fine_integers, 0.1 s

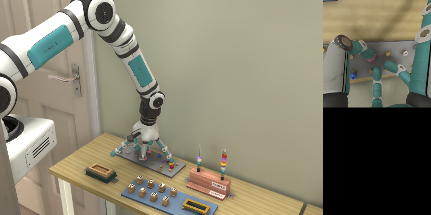R 557 -204 35, 0 19 -98, 95 31 6, 29, tips 0 -22 132, 108 -35 134, 13 18 132, -13 19 132, -112 -36 129. Base. Camera -585 -613 832, 86 25 -44, 28 -96 0
55652,-20434,3533,-17622,-24540,-2407,2860,0,-2204,13217,10777,-3524,13370,1303,1791,13219,-1315,1850,13226,-11230,-3640,12882,0,0,0

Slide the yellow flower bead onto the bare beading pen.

55668,-20427,3488,-17603,-24485,-2483,2872,0,-2205,13218,11186,-3648,12962,1304,1804,13213,-1318,1864,13220,-10919,-3651,13196,-17,17,0
